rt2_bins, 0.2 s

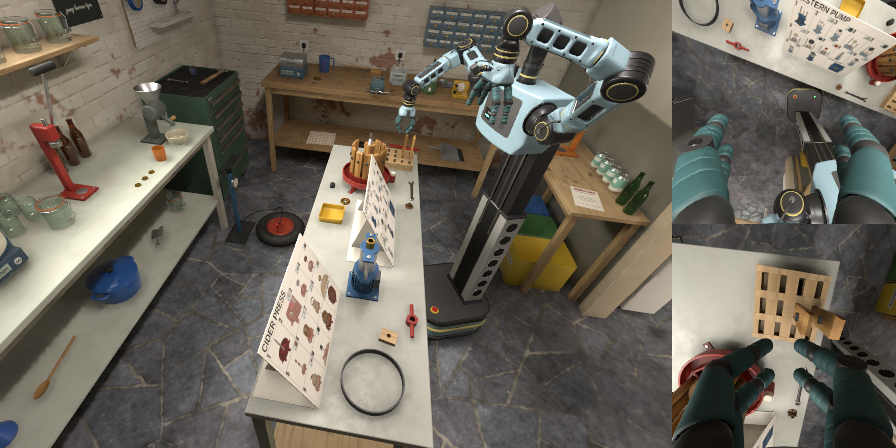R 271 -484 221, 0 0 -100, -97 24 0, 21, tips 19 -19 131, 19 18 131, -19 18 131, -19 -19 131. L 368 258 646, 0 0 -100, 0 -100 0, 112, tips 19 66 131, 19 -66 131, -19 -66 131, -19 66 131. Base. Camera 1007 1108 1022, -18 -73 -66, -98 20 6

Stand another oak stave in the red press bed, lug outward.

0 128 128 128 128 128 128 207 128 128 128 128 128 128 128 128 128 128 128 128 128 128 128 128 128 128 0 128 128 128 128 128 128 128 128 128 128 128 128 128 128 127
